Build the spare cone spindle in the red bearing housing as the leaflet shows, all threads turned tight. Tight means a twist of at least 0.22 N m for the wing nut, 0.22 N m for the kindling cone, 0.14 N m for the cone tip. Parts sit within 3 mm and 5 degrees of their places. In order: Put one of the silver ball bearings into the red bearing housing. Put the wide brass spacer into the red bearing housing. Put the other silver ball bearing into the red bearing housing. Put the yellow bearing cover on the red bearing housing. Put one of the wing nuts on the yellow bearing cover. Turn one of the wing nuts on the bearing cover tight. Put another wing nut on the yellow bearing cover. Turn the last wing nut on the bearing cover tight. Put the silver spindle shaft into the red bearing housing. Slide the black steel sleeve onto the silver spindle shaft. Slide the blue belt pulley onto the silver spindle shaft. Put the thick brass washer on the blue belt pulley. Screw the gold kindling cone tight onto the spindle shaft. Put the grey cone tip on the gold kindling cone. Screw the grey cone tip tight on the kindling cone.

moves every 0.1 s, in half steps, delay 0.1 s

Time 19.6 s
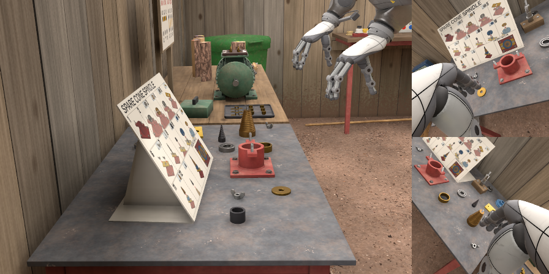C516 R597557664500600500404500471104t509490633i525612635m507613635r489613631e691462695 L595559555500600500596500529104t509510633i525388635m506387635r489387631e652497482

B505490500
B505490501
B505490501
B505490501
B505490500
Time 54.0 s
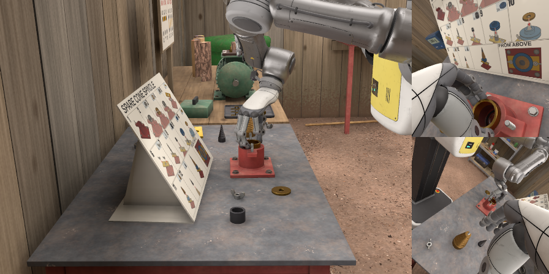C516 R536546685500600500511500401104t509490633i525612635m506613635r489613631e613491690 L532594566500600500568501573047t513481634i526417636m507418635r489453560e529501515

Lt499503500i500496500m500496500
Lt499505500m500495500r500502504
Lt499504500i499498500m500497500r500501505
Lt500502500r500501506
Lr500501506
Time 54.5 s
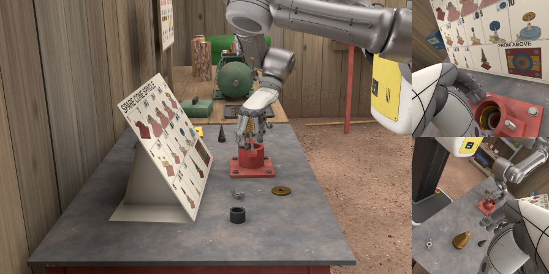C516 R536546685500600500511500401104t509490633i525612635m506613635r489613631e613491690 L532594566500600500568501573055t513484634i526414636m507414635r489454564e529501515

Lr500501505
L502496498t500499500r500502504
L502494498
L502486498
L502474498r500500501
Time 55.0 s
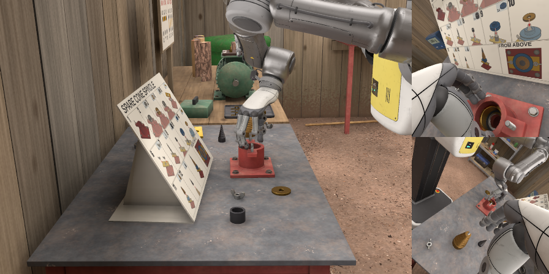C516 R536546685500600500511500401104t509490633i525612635m506613635r489613631e613491690 L532593566500600500568501573054t513484634i525414636m507414635r489457571e529501515

L502470498
L502480500
L502492500
hold
hold
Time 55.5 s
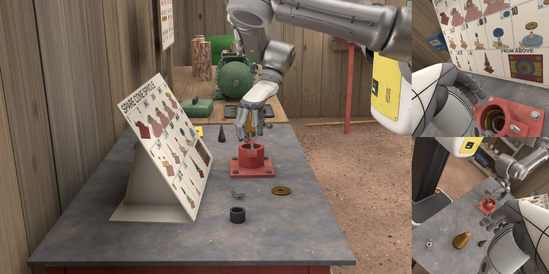C516 R536546685500600500511500401104t509490633i525612635m506613635r489613631e613491690 L532589566500600500568501573054t513484634i525414636m507414635r489456572e530498514

hold
Rr500495501
Rr499471498
Ri501500500r499437474
Rr501438447
Rr505465447
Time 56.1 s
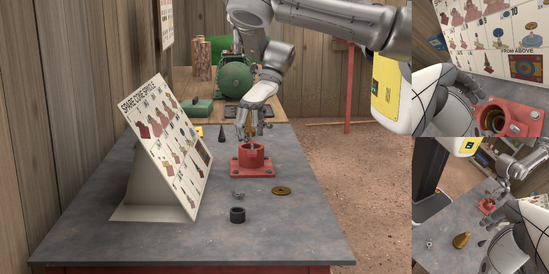C516 R536546685500600500511500401104t509490633i526612635m506613635r487552607e613491690 L532589566500600500568501573054t513484634i525414636m507414635r489456572e530498514

Rr503491468
Rr499499488
Rr500500495
R494502491500502500500t501505501i500497501m500497500 L502486498
R474512478500510500500t501508501i500493501m500494500 L501458494
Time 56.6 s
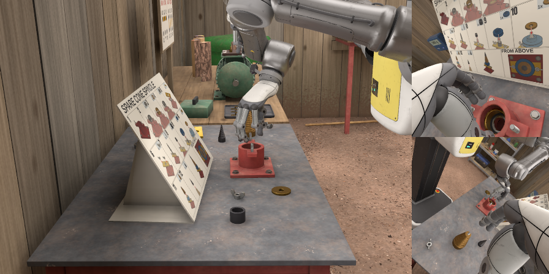C516 R536546685500600500511500401104t509490633i526612635m506613635r489543572e613491690 L532589566500600500568501573054t513484634i525414636m507414635r489456572e530498514

R447526460500518500500t502510500i500490500m500491500 L489432480502504500500
R422538442500526500500t502510500i500490500m500489500 L463420447502512500500
R406546430500532502500t502510500i500491499m500489500 L442420418500518500500
R398550423500534502500t502510500i500491500m500489500e425492478 L429424400500522500500
R399550425500534502500t501505500i500496500m500495500e419492473 L428430396500524500500
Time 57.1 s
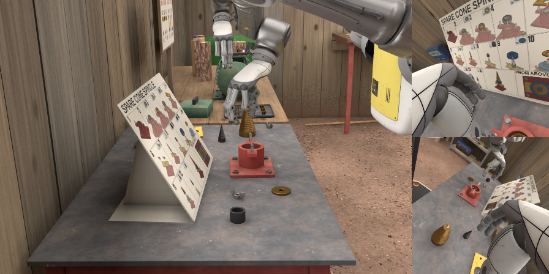C516 R516557671501600500488500401073t511507634i526596635m506596635r490544572e599490686 L521570552500600501576500565054t513484634i525414636m507414635r489456572e530484492

R401550427500536502500t501504500i500496500m500495500e421506476 L428432396500524500500
R401550427501536504500t500503500i500498500m500498500r500500499e423514476 L429432398498524500500
R399552427501534504500t501520499i499490500m500490499r500500497e423526476 L427432399498524500500
R397550428501534504500t500501500i500499500m500498500r500499500e418528471 L426432397500524500500
R399552427500536502500i500499500e418534467 L426432397500524500500
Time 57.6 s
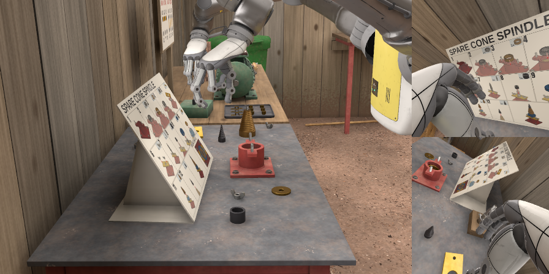C516 R490571653501600500459501409051t514521634i525588636m506587635r490544570e580493680 L503553526501600500588499547054t513484634i525414636m507414635r489456572e539477456

R399550425501536504500e414532459 L429434400500524502500
R399552427501534504500 L439442411500522502500
R399550427501534504500 L449450425500518502500
R399550427501536504500 L462464443500512500500
R401550429501534504500e409522416 L475476461500508500500
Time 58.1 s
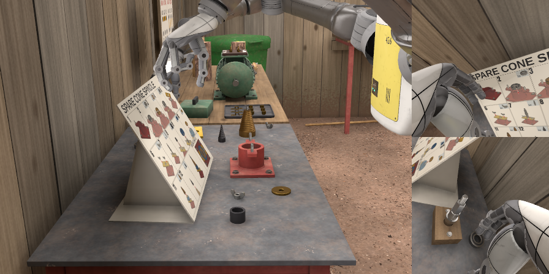C516 R464584635502600500433501425062t512512634i525590636m506590635r490543572e558499666 L488540505501600501595499531054t513484634i525414636m507414635r489456572e550478435

R410546436501530504500 L489488482
R428540447501524504500
R454538465500518502500
R475532482500510502500
hold
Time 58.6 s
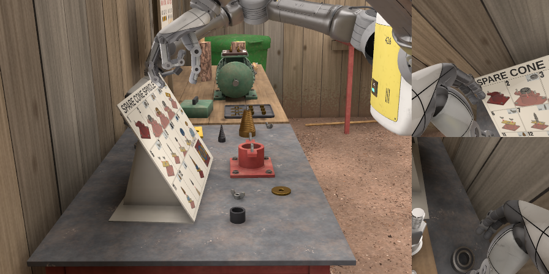C516 R448595624501600500421501439062t512512634i525590636m506590635r490543572e544505651 L486538503501600501595499530054t513484634i525414636m507414635r489456572e551478433

R497502496
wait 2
L502498498
hold
R504498501
hold
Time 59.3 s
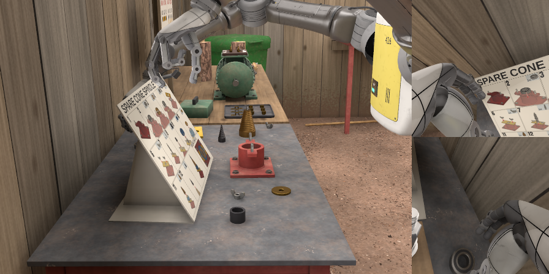C516 R448596623500600500421500439062t512512634i525590636m506590635r490543572e544506650 L486538503501600501595499530054t513484634i525414636m507414635r489456572e551478433

R502498502
hold
hold
R502516500
R502536500
